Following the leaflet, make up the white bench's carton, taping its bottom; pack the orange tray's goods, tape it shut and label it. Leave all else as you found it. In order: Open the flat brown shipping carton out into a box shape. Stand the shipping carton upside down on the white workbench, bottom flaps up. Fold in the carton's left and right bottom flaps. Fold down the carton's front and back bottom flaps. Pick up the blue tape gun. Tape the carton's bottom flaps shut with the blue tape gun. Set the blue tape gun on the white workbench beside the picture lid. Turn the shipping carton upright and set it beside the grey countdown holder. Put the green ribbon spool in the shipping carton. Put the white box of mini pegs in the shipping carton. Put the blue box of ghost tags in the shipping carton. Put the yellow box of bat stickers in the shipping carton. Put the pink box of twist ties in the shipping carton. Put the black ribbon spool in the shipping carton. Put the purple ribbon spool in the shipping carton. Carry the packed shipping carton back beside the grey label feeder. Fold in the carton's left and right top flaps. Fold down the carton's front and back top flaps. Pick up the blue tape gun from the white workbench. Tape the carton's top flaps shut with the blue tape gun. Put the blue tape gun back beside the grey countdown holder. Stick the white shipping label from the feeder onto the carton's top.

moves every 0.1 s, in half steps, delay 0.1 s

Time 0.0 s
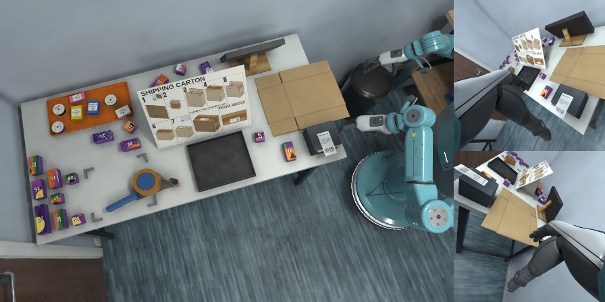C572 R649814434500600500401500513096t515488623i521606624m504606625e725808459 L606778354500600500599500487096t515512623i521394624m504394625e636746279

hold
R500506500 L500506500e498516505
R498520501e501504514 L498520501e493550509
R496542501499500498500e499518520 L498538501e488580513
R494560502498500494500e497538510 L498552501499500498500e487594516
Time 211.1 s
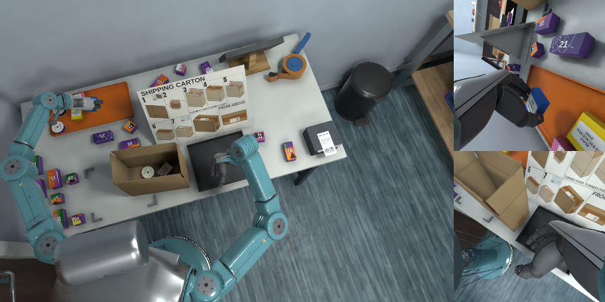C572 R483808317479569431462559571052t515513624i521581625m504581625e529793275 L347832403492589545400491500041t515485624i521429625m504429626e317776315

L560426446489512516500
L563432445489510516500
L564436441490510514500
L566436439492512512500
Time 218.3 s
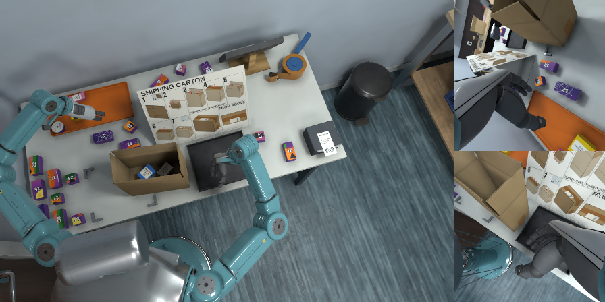C572 R483808317479569431462559571052t515513624i521581625m504581625e529793275 L354809381478592532403476503065t515493624i521413626m504413625e309762307

L430564549511490489500
L431566547511490489500
L432568544514490487500
L432572537514490485500
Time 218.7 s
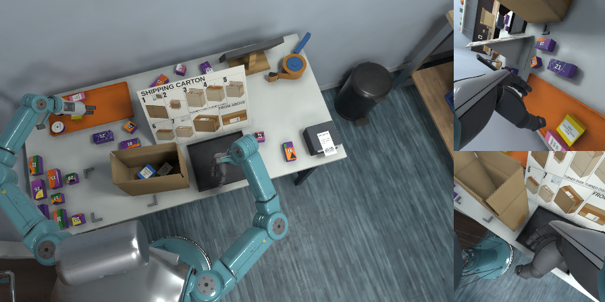C572 R483808318479569431462559571052t515513624i521581625m504581625e529793275 L340823392483591538401484494065t515493624i521413626m504413625e308768307

L432574529517488482500
L438572522519488482500
L459546512513492489500
L487516503
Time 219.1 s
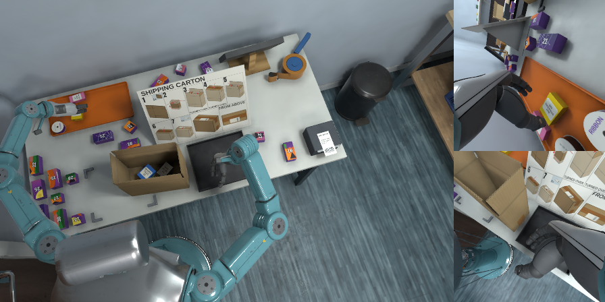C572 R483808317479569431462559571052t515513624i521581625m504581625e529793275 L325838399491587548401498485065t515493624i521413626m504413625e307779306

L500500500
hold
hold
L502522501t500497500i500501500m500503500
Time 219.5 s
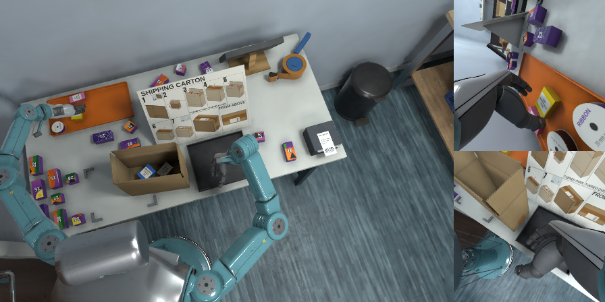C572 R483808317479569431462559571052t515513624i521581625m504581625e529793275 L324840399492586550401500484065t515493624i521413626m504413625e307780306

L502540501t500495500i500503500m500505500
L500542500m500505500
L500532500t500495500m500505500
L501518498t500496500i500503500m500505500
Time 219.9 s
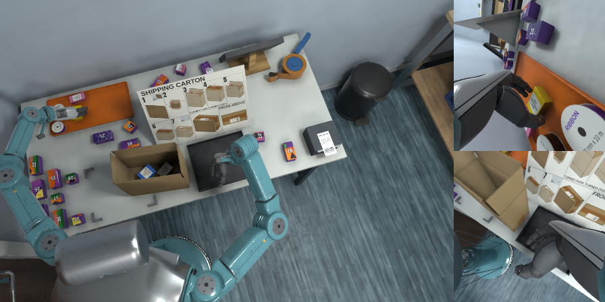C572 R483808318479569431462559571052t515513624i521581625m504581625e529793275 L324847399492587549401500484057t516489624i521415626m504418626e309784307

Lt500496500i500504500m500505500
Lt499496500m500505500
Lt499496500i500504500m500505500
Lt500496500i500505500m500505500
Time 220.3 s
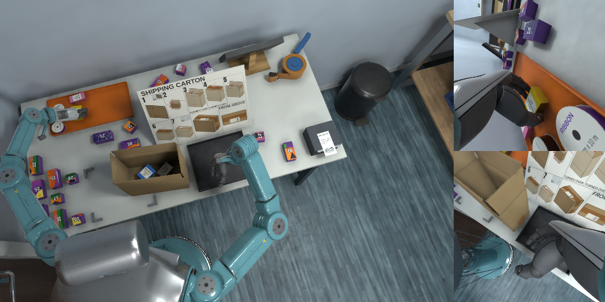C572 R483808317479569431462559571052t515513624i521581625m504581625e529793275 L324849399492586550401500484049t516485624i521418626m504423626e309785307

Lt500501500m500501500
Li500506500
Li500506500
Li500507500
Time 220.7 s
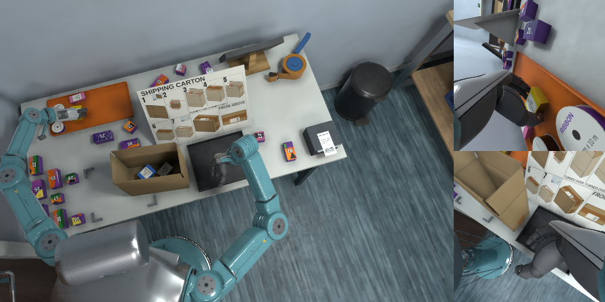C572 R483808317479569431462559571052t515513624i521581625m504581625e529793275 L324848399492586549401500484046t515485625i521423626m504425626e309785307

L499494502i500507500
L499486502
L500468500t500494499i500504499m500502499e491478493
L506450500499502502500t501488499i500505498m500504499e489468495
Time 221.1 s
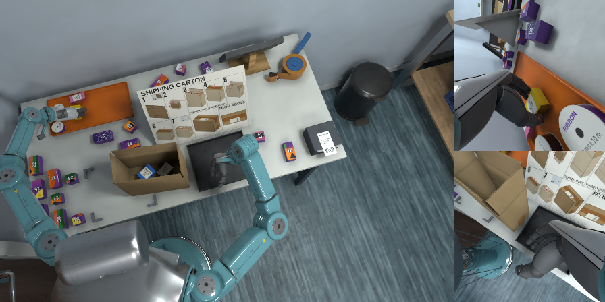C572 R483808318479569431462559571052t515513624i521581625m504581625e529793275 L324847399492587549401500484045t515487625i521429626m504425626e309784307

L530434498494510507500t501484498i500507498m500505499e499460504
L554426494488516513500t501487498e507454512
L568422486487518517500t501487498i499509498m500504499
L573428476488516515500
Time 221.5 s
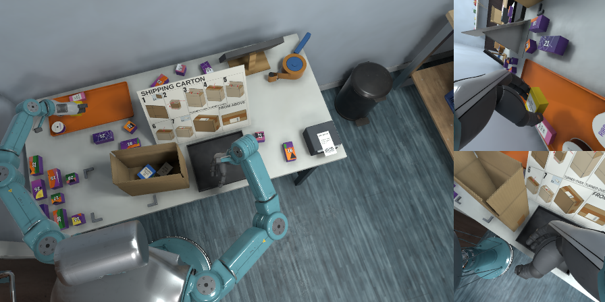C572 R483808317479569431462559571052t515513624i521581625m504581625e529793275 L331832398489588546401492492041t515484624i521428626m504427625e309776308

L575432469488516513500
L577436463491514512500
L576440459491512510500
L576444457491512510500e510462503
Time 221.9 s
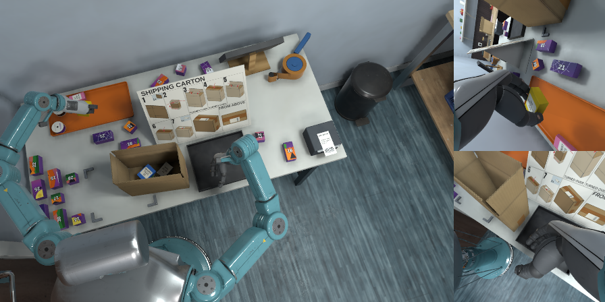C572 R483808317479569431462559571052t515513624i521581625m504581625e529793275 L347818391485590540402482503041t515484624i521428626m504427625e309768309

L577446455493512511500
L577446453493512511500
L578448451493512509500
L578448451493510509500
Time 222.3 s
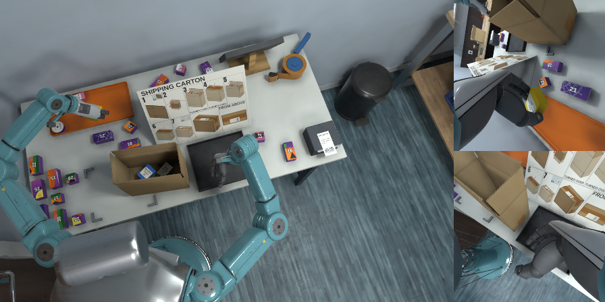C572 R483808317479569431462559571052t515513624i521581625m504581625e529793275 L363806381481591537404475513041t515484624i521428626m504427625e312760310

Re502500501 L576450448493510509500e527464514
L579454447493510509500e534460513
L579456447493510509500e538462514
L579456447495510509500e543462516
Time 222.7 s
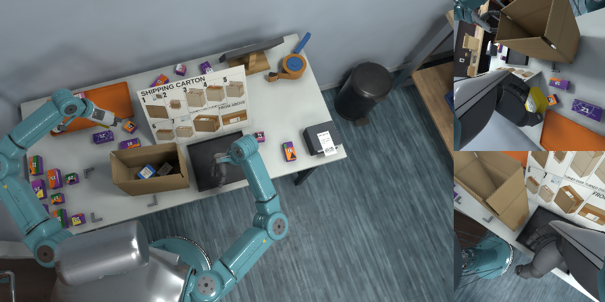C572 R483809317479569431462559571052t515513624i521581625m504581625e529793275 L380796370478591535407469521041t515484624i521428626m504427625e318753313

L577456445495510509500
L578460443495510509500
L579464441493510509500
L579464441495510511500e565460512
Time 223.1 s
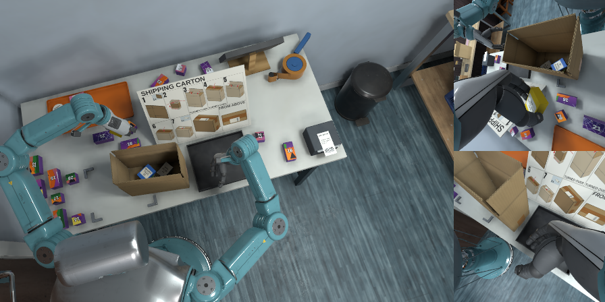C572 R483808317479569431462559571052t515513624i521581625m504581625e529793275 L397787358474590533411463529041t515484624i521428626m504427625e328745316

L579466439495512511500e571456507
L581470437495512511500
L580478437495512511500
L578486434496512514500
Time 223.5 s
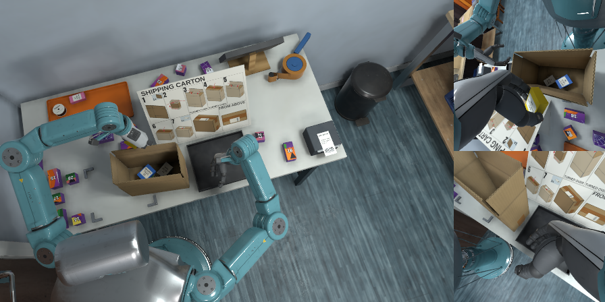C572 R483808317479569431462559571052t515513624i521581625m504581625e529793275 L414780345469589533418457537041t515484624i521428626m504427625e342737318

L576502434495514517500e589478500
L569516436495516519500e588482495
L542516460496510514500
hold
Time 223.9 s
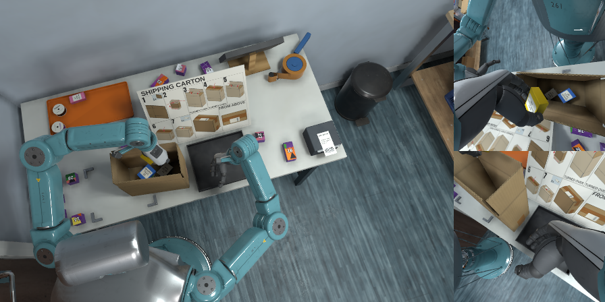C572 R483808317479569431462559571052t515513624i521581625m504581625e529793275 L429781331461586533428449547041t515484624i521428626m504427625e361732318

L498502499
hold
L502508501
L501544502
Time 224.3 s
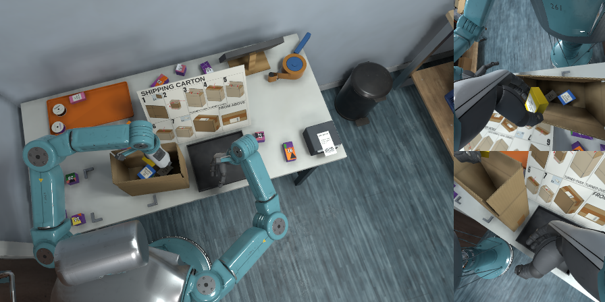C572 R483808317479569431462559571052t515513624i521581625m504581625e529793275 L429782331460586533429448547041t515484624i521428626m504427625e363732318

L499584502
L499604502e499538520
L500606500
L501606498
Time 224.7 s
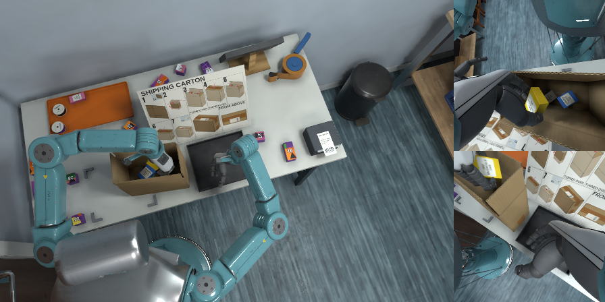C572 R483808318479569431462559571052t515513624i521581625m504581625e529793275 L429799331460585533429448547041t515484624i521428626m504427625e363738321

L500606500
L498606506e508548517
L499602510e511544513
L499586510e509540511
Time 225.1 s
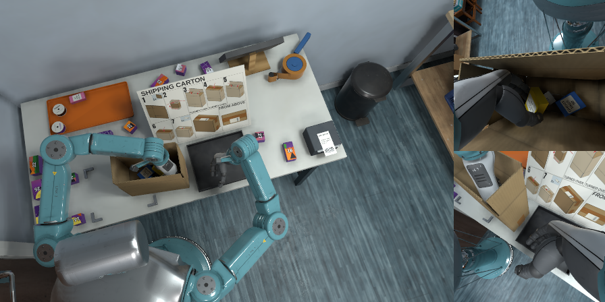C572 R483808318479569431462559571052t515513624i521581625m504581625e529793275 L429822332460585533429448547041t515484624i521428626m504427625e364748325

L498570508e510536509
L498548506
L500528500
L500514500
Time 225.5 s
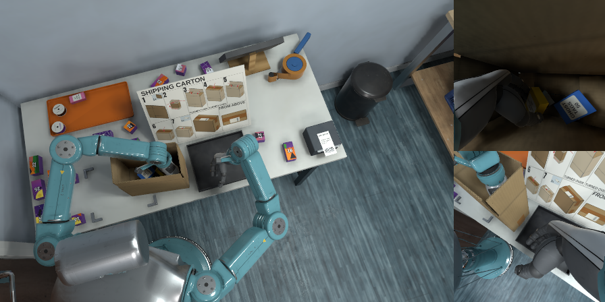C572 R483808318479569431462559571052t515513624i521581625m504581625e529793275 L429835333460586533429448547041t515484624i521428626m504427625e366756327

L500504500
hold
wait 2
Lt500491499i500507499
L500498500t500497500i500502500m500501500
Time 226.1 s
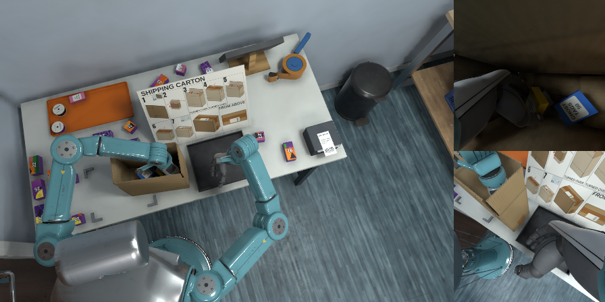C572 R483808317479569431462559571052t515513624i521581625m504581625e529793275 L429837333460586533429448547041t515484624i521428626m504427625e366757328

L500496500t500501500i500499500m500499500
L500492500t500501500i500499500m500498500
L500478500t500502500i500498500m500498500
L500460500t500502500i500498500m500497500
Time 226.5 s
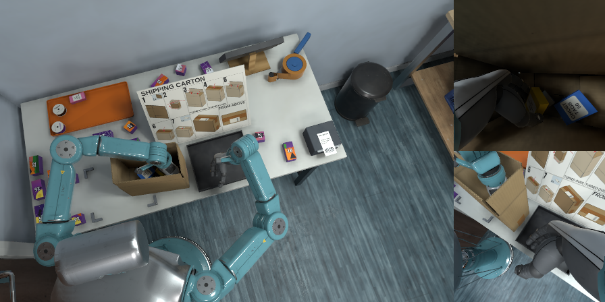C572 R483808317479569431462559571052t515513624i521581625m504581625e529793275 L429835333460586533429448547045t515486624i521426626m504425625e366757327

L498430501t500505500i500493500m500494500
L496404501t500510500i500486499m500488500e487452488
L498394499t500514500i500483499m500484500e486442482
L500392500t500516500i500482500m500483500
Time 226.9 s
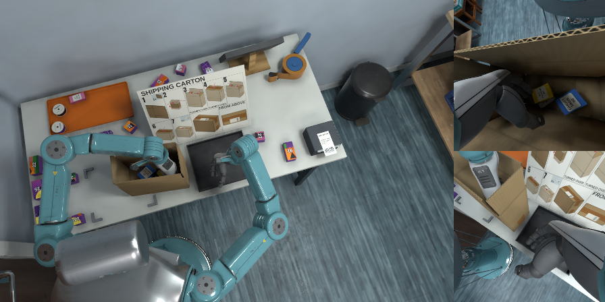C572 R483808317479569431462559571052t515513624i521581625m504581625e529793275 L428819333460586533429449547061t515492625i521416626m504417625e363750326

L499392502t500510500i500489500
L499394502
L500392500e502454478
L495394503502498501500e501452475
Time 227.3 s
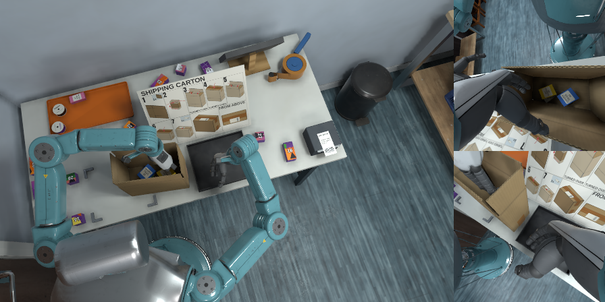C572 R483808318479569431462559571052t515513624i521581625m504581625e529793275 L428796334461586533428449547087t515505625i521402625m504403625e362740322

L472410519508490494500e467462478
L443434540514482485500e428476482
L422464557517480482500e409492485
L414492565517480484500
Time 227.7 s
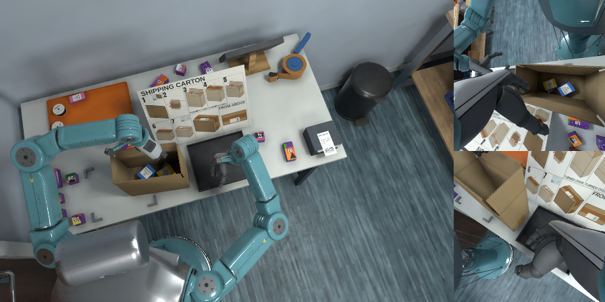C572 R483808317479569431462559571052t515513624i521581625m504581625e529793275 L420779339464586536421451537087t515505625i521402625m504403625e355732318

L415512568516482488500
L415524568513484489500
L417530568511486491500e427534488
L417534568511488491500e433538488
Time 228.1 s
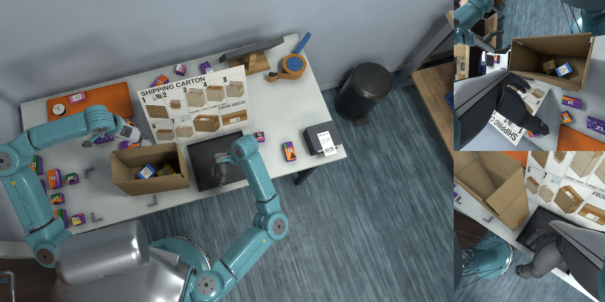C572 R483808317479569431462559571052t515513624i521581625m504581625e529793275 L402781354467585541413456522087t515505625i521402625m504403625e335737315

L419538567511488491500e436538484
L420542565511488491500e442540484
L420546565511488491500e450544486
L422548566511488491500e454544485
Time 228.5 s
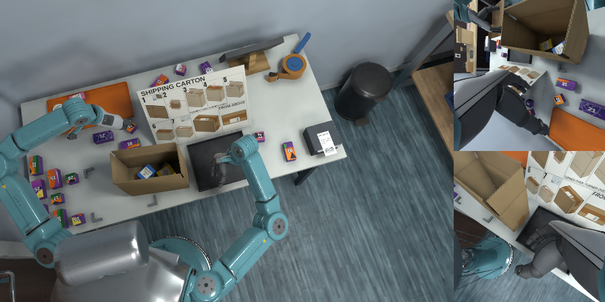C572 R483808317479569431462559571052t515513624i521581625m504581625e529793275 L385790368469584544408461510087t515505625i521402625m504403625e322745312

L422548564511488491500e462536486
L422548564511488491500
L425552562511490491500
L425554562510490492500
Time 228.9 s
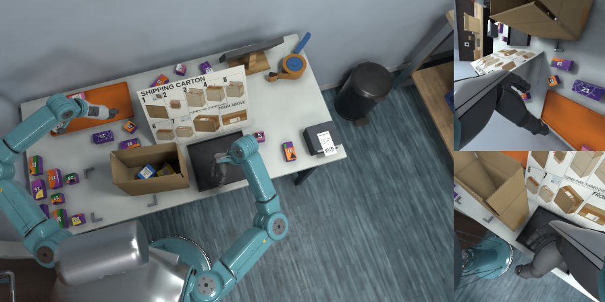C572 R483808317479569431462559571052t515513624i521581625m504581625e529793275 L370799380471583547406467501087t515505625i521402625m504403625e313754309

L425554562510488492500
L425556560511488491500
L426558558511488489500
L426560558511488489500e498528501
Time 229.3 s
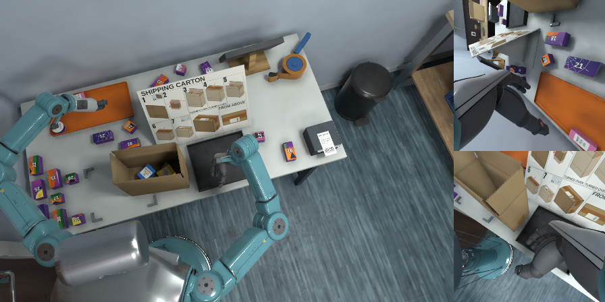C572 R483808317479569431462559571052t515513624i521581625m504581625e529793275 L352812395473581552404475490087t515505625i521402625m504403625e309762308

L426562558513486489500
L428562557513486489500
L429566555514486487500
L431568554514484485500
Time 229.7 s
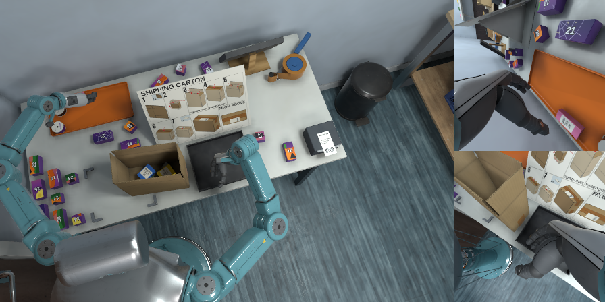C572 R483808317479569431462559571052t515513624i521581625m504581625e529793275 L336825408475579556404485478087t515505625i521402625m504403625e310769309

L435570547517480484500
L442568538519480482500
L463544521513486489500
L488516507
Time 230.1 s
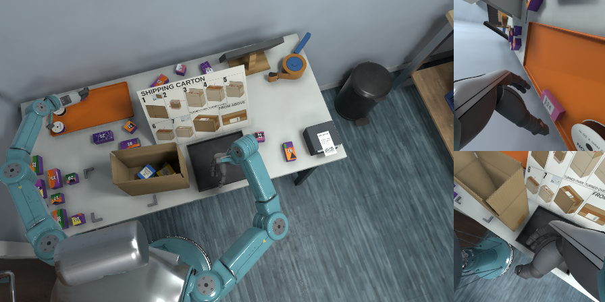C572 R483808317479569431462559571052t515513624i521581625m504581625e529793275 L323840417476575562407499464087t515505625i521402625m504403625e314783312

hold
hold
hold
hold
L499502502i500501500
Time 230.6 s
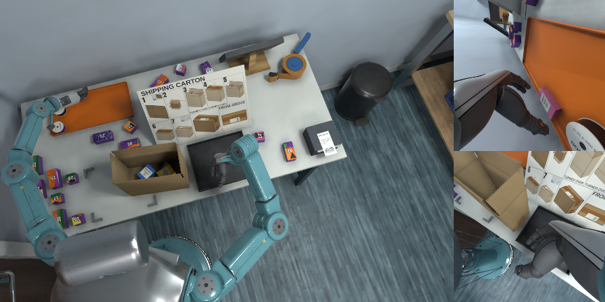C572 R483808317479569431462559571052t515513624i521581625m504581625e529793275 L322840417475574562407500463087t515505625i521402625m504403625e315785312

L497508503t501496501i500503501m500502500
L499522502t500498500i500502500
L500532500m500501500
L500534500t500495501i500504500m500502500
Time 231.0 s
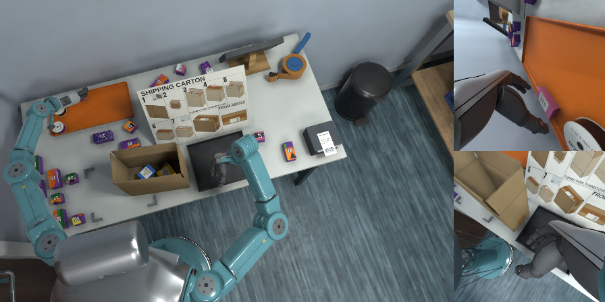C572 R483808317479569431462559571052t515513624i521581625m504581625e529793275 L322841417475574562407500463085t515503625i521404626m504403625e317786313

L500528500t500500499i500500499m500501500
L500518500t500498500i500501500
L500510500t500495500i500503500m500503500
Lt500501500i500499500m500499500
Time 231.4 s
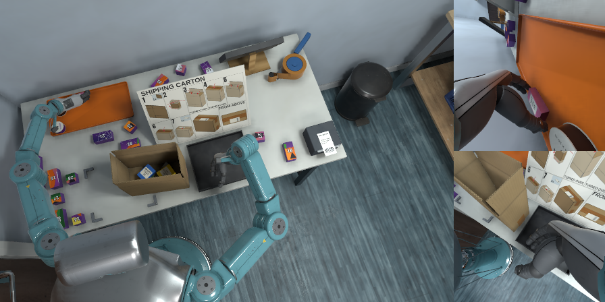C572 R483808317479569431462559571052t515513624i521581625m504581625e529793275 L322848417475574562407500463080t515501625i521406625m504405625e319790314

L500502500m500499500
hold
hold
Lt500499500i500504500m500503500
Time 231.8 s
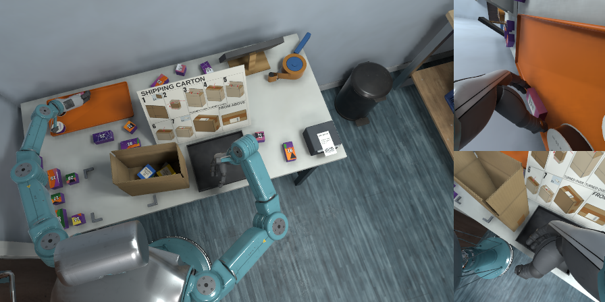C572 R483808317479569431462559571052t515513624i521581625m504581625e529793275 L322849417475574562407500463081t515501625i521405625m504405625e320790314

Lt500497500i500506500m500505500
Li500506500
Lt500497500i500506500m500505500
Lt500497499i500506500m500505500
Li500506500m500505500
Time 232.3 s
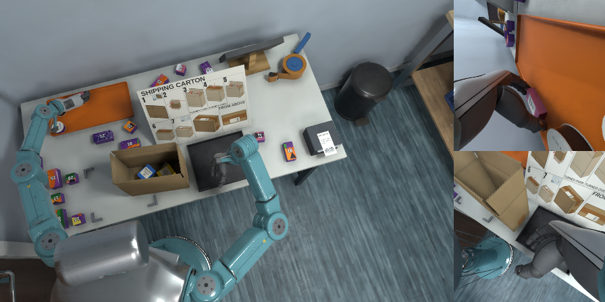C572 R483808317479569431462559571052t515513624i521581625m504581625e529793275 L322849417475574562407500463072t515498625i521412625m504410625e320790314

Lt500497500i500506500m500505500
Lt500500501i500501500m500505500
Li500499500m500505500
Li500499500m500505500
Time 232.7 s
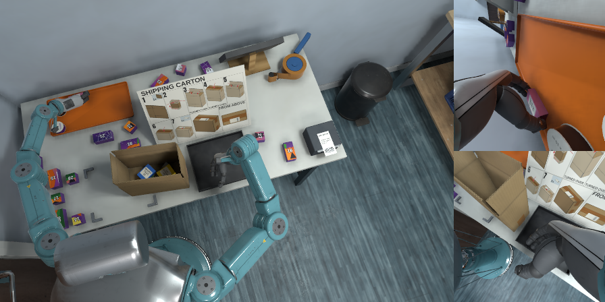C572 R483808317479569431462559571052t515513624i521581625m504581625e529793275 L322849417475574562407500463066t515497624i521417625m504416625e320790314

Lt500498500i500502500m500500499
Lt500492500i500506500m500501500
Lt501487500i500508500m500502500
Li500508500m500504500
Lm500505499
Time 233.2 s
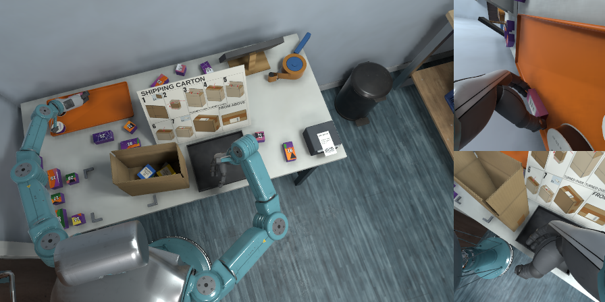C572 R483808317479569431462559571052t515513624i521581625m504581625e529793275 L322849417475574562407500463064t515496625i521417625m504417625e320790314

Lt500489500i500508499
hold
hold
L500494500
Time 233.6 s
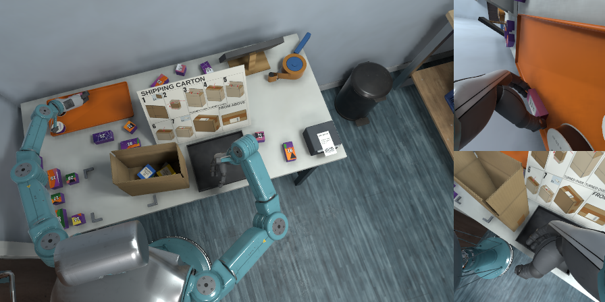C572 R483808317479569431462559571052t515513624i521581625m504581625e529793275 L322849417475574562407500463063t515496625i521418625m504418625e320790314

L500486500
L500466500
L504450499499502502500e477462494
L521436491492510506500
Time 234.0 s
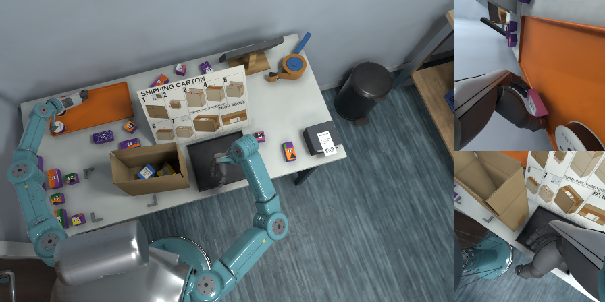C572 R483808317479569431462559571052t515513624i521581625m504581625e529793275 L322845417475574562407500463063t515496625i521418625m504418625e318788313

L543428481482518512500
L557424468480522513500
L560428456482520514500
L564434449484518512500
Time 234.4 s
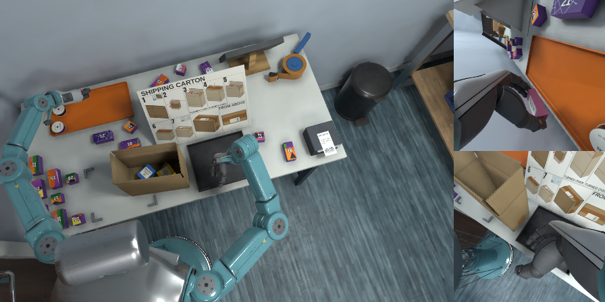C572 R483808317479569431462559571052t515513624i521581625m504581625e529793275 L331829412477579557404489476063t515496625i521418625m504418625e314776313

L566436448484518512500e489448487
L567438444487516511500
L568440442487514509500
L566444439487514509500
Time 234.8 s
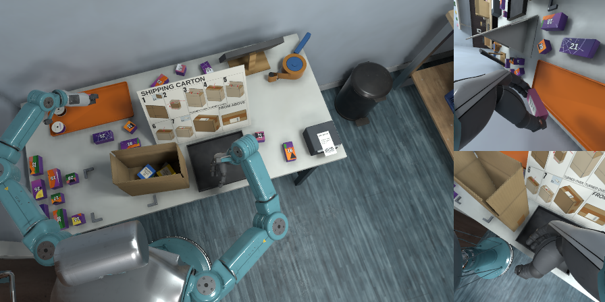C572 R483808317479569431462559571052t515513624i521581625m504581625e529793275 L345815400476582552403478489063t515496625i521418625m504418625e311765310

L568444440487514509500
L571446439489514509500e506464500
L569448436489514509500e511466499
L567452436489512509500e515466504
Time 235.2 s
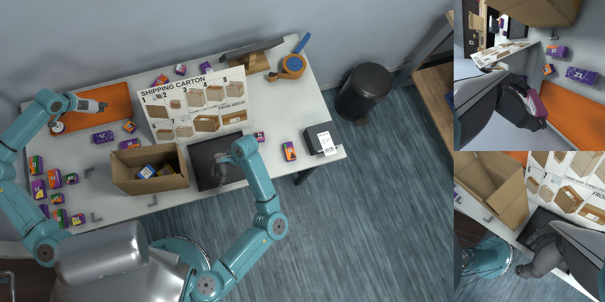C572 R483808317479569431462559571052t515513624i521581625m504581625e529793275 L360804387475584547404471501063t515496625i521418625m504418625e311759309

L568454434490512508500e517466505
L570454432490512508500
L569456432489512509500
L569456432489512509500
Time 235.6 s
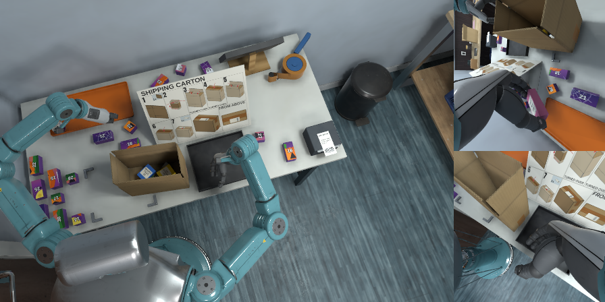C572 R483808317479569431462559571052t515513624i521581625m504581625e529793275 L375794373473586543407465512063t515496625i521418625m504418625e314751309

L569460430491512510500
L568462427491514510500e537460508
L568464425489514509500e545456508
L568468425489512511500
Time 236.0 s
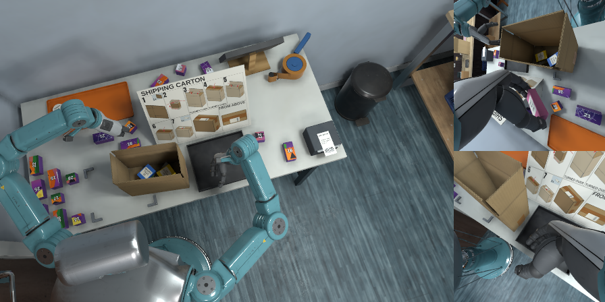C572 R483808317479569431462559571052t515513624i521581625m504581625e529793275 L389785357471587540412459523063t515496625i521418625m504418625e321744312

L568472425489512511500
L567476421488514513500
L564484418488516515500e566464508
L558502418486518519500e568470508
